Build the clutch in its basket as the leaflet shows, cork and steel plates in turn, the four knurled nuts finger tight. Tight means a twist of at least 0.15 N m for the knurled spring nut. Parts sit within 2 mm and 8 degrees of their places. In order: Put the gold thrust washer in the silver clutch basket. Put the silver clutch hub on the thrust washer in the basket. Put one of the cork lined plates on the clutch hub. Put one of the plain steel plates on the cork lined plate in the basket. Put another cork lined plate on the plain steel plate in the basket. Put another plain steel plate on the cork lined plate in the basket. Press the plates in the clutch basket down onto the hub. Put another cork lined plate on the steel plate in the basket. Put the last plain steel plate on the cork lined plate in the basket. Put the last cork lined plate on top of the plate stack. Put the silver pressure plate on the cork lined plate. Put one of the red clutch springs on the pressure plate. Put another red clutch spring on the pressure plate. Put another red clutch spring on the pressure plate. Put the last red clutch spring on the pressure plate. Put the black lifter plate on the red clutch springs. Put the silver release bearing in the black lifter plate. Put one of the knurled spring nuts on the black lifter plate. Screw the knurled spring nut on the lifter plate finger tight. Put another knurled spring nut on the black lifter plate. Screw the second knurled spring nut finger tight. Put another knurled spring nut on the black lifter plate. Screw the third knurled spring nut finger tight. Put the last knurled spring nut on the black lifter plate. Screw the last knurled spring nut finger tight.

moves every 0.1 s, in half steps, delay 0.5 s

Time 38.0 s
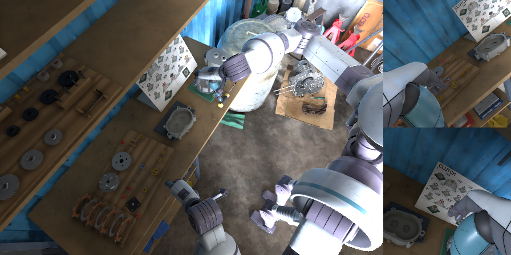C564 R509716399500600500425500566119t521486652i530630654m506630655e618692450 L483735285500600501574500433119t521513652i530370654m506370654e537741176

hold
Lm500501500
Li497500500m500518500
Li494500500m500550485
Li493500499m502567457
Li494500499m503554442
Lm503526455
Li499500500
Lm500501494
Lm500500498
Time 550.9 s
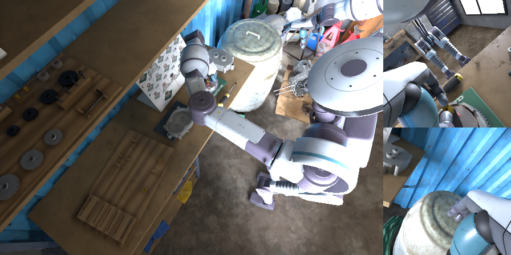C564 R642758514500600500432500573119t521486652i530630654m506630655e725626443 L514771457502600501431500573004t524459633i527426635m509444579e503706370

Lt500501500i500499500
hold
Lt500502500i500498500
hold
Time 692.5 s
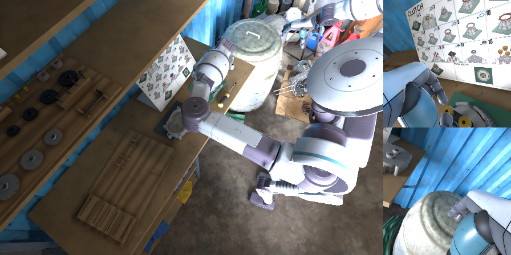C564 R642758514500600500432500573119t521486652i530630654m506630655e725625443 L505771461501600501597499526008t524462633i526422635m509445593e496703361

Lt500495500i500505500
hold
Lt501500500i500501500
Lt501498498i501503498m500500498
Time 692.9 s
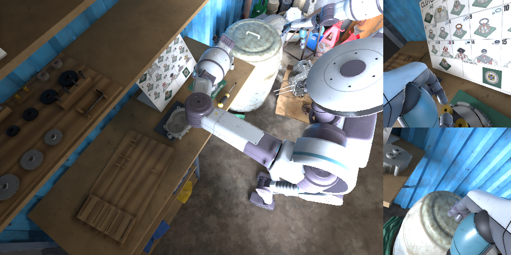C564 R642758514500600500432500573119t521486652i530630654m506630655e725625443 L505772461499600500590500543008t524462633i526422635m509445593e498703365

Lm500500496
L500502500500508498500t501496498i501504498
L500502498500528500500i500503499m500500496
L500502498500556500500t500496499e472474458
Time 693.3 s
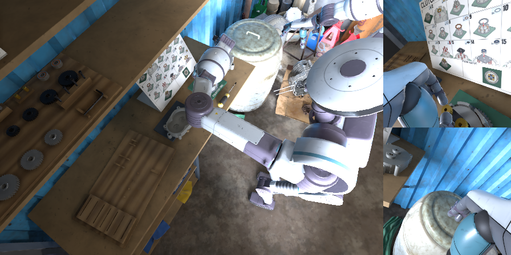C564 R642758514500600500432500573119t521486652i530630654m506630655e725625443 L505771461499600500590501543005t523460634i526424636m509445593e498702365

L498502498500584500500m500500498
L496502499500604498500e450462414
L496504499502612498500
L498502500502612498500e450478393
L498502500504610497500e460486402
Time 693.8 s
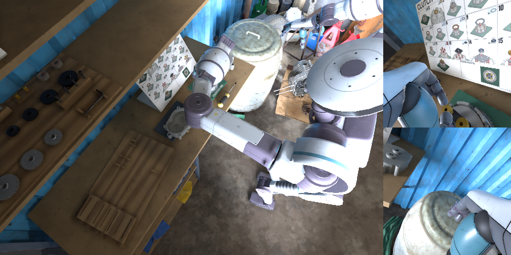C564 R642758514500600500432500573119t521486652i530630654m506630655e725625443 L505772461500600499592500539005t524460633i527425635m509445589e497702363

L498502502504604497500
L498502502504592497500i501504498m500500499e477498431
L500504502502582498500e485480452
L500504502502576498500e493474471
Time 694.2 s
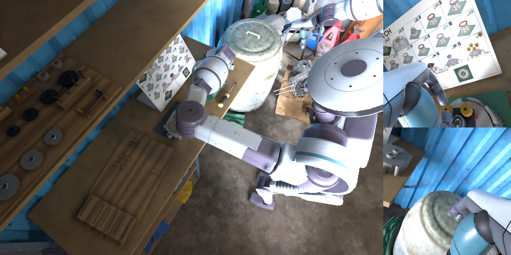C564 R642758514500600500432500573119t521486652i530630654m506630655e725626443 L505772461499600498595500469004t524459633i527425635m509445587e488695348

L500504502501568496500t500497499i501506498m500500498
L500502502501560496500
L500502502502558498500t500496499m500500497
L500502502502558498500t500495498i501507497m500500497
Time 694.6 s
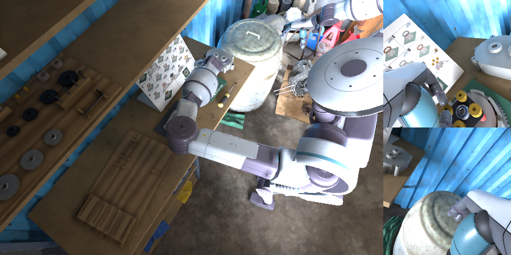C564 R642758514500600500432500573119t521486652i530630654m506630655e725626443 L505772462499600499556500417003t524459633i526424635m509445587e482692331

L500504500502560498500t500494498i501508497e499542508
L502504502502560498500i502509496m500500498
L502502502500560498500t501493498m500499498
L502504502500568498500e515558538
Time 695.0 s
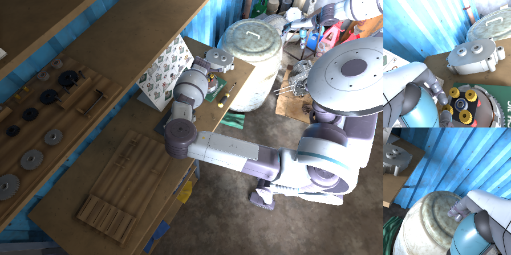C564 R642758514500600500432500573119t521486652i530630654m506630655e726626443 L504772462499600499503499400003t524459633i527425635m509445585e481689327

L502504502500578498500
L503504504498586498500m500500498
L505504503498596500500e545530600
L504504501498606500500
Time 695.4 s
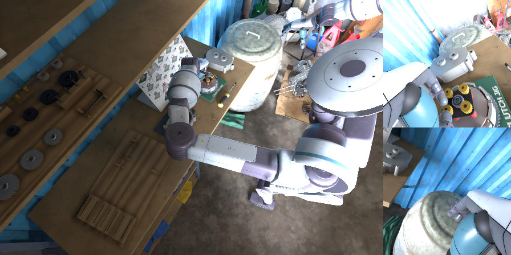C564 R642758514500600500432500573119t521486652i530630654m506630655e724625443 L505771462499600501461501408003t524459633i526425635m509445582e480697328

L504504501498612500500e568494630
L506504501496614501500
L506504501496614503500e585478623
L506504499496608503500
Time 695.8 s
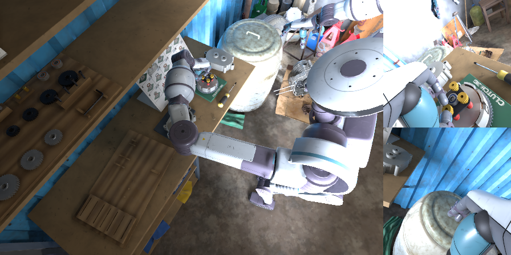C564 R642758514500600500432500573119t521486652i530630654m506630655e725626443 L505771463500600501420501440003t524458633i527425636m509444580e485709339

L504502499496590503500
L502502498497566505500e542482551
L500502498497536505500
L500502498496514503500
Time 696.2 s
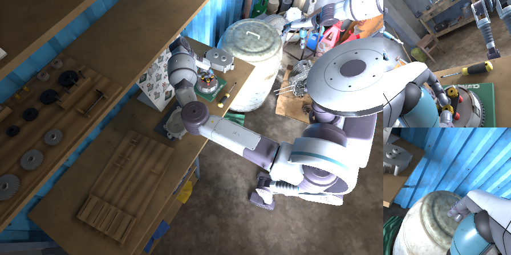C564 R642758514500600500432500573119t521486652i530630654m506630655e725625443 L505771463502600502401501514003t524458633i527425636m509444579e497709362

L500502500
hold
Lt500495498i501507496
Lt500498500i500502499
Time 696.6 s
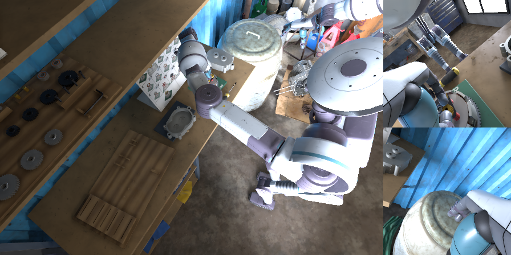C564 R642758514500600500432500573119t521486652i530630654m506630655e725626443 L506771463502600501429501571003t525459633i527425636m509444579e509706378

Lt500501500i500499500
hold
Lt500502500i500499500
Li500498500
